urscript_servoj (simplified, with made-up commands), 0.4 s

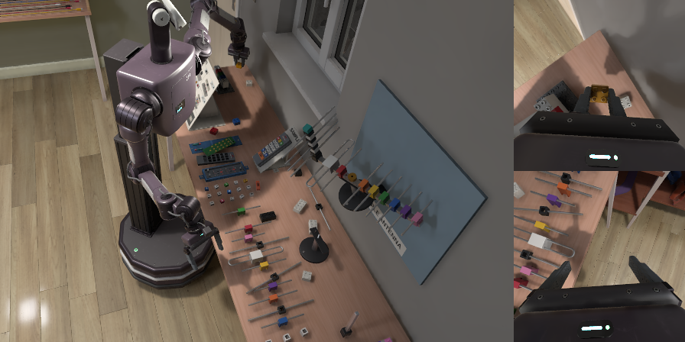R joints -7 -6 36 120 -40 -80 28, 436 -400 109, 45 -19 -87, -39 -92 0, 110. L joints 60 118 -114 72 -33 13 -30, 37 799 96, -1 28 -96, 100 6 1, 30. Torso joints 747. Base. Camera 797 -1141 1448, -20 66 -73, 92 37 9
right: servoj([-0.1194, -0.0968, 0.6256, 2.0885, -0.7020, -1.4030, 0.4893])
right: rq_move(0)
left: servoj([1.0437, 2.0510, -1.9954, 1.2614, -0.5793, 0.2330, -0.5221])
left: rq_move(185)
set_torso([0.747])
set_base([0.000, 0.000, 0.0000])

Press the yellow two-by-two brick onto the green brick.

right: servoj([-0.1178, -0.0986, 0.6268, 2.0894, -0.7031, -1.4052, 0.4882])
left: servoj([1.0745, 2.1904, -1.9078, 1.4340, -0.7660, 0.1032, -0.2855])
left: rq_move(208)
set_base([0.000, 0.000, -0.0001])
